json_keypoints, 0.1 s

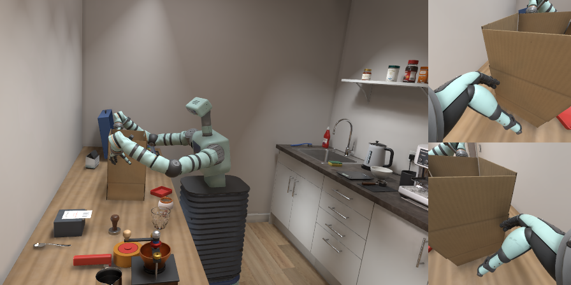R 570 -213 246, -47 39 -79, 77 62 -15, 81, tips 13 -10 103, 18 89 104, 3 89 105. L 578 199 244, -51 -33 -80, -69 70 15, 81, tips 12 10 103, 18 -89 104, 4 -90 105. Base. Camera 644 1804 733, -32 -92 -21, -95 31 9
{"right": {"points": [626.3, -259.6, 341.1, 531.6, -244.3, 253.2, 608.9, -181.8, 238.3], "thumb": [12.9, -10.4, 103.3], "index": [17.7, 89.1, 104.0], "middle": [3.4, 89.4, 105.1]}, "left": {"points": [639.2, 238.1, 339.2, 543.3, 234.3, 251.3, 613.1, 163.5, 235.9], "thumb": [12.5, 10.4, 103.3], "index": [18.1, -89.1, 104.2], "middle": [3.5, -89.7, 105.4]}, "base": [0.0, 0.0, 0.000]}

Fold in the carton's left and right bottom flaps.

{"right": {"points": [615.4, -257.9, 354.0, 530.1, -250.0, 256.1, 601.6, -179.4, 251.1], "thumb": [12.9, -10.4, 103.4], "index": [17.7, 89.2, 103.9], "middle": [3.4, 89.5, 105.1]}, "left": {"points": [628.1, 238.8, 352.8, 542.5, 239.4, 254.8, 606.1, 161.8, 250.3], "thumb": [13.3, 10.2, 103.0], "index": [18.3, -89.0, 104.4], "middle": [3.6, -89.8, 105.4]}, "base": [0.0, -0.1, 0.000]}
